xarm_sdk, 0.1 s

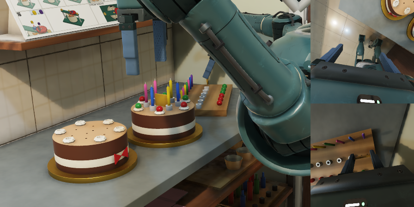R 464 -703 73, 40 8 -91, 18 -98 -1, 45. L 307 173 287, 0 0 -100, 0 -100 0, 110. Base. Camera -16 891 427, 39 -88 -27, -92 -38 -6
right.set_servo_cartesian([464.4, -702.9, 73.3, -179.6, -24.2, 10.1])
right.set_gripper_position(350)
left.set_servo_cartesian([307.2, 172.7, 287.4, 180.0, 0.0, 0.0])
left.set_gripper_position(850)
base.move(0.0, 0.0, 0.0)

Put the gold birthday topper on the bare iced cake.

right.set_servo_cartesian([469.2, -673.1, 105.9, -179.6, -24.3, 9.4])
right.set_gripper_position(324)
left.set_servo_cartesian([307.3, 172.8, 287.4, 180.0, 0.0, 0.0])
base.move(-0.1, 0.0, 0.0)
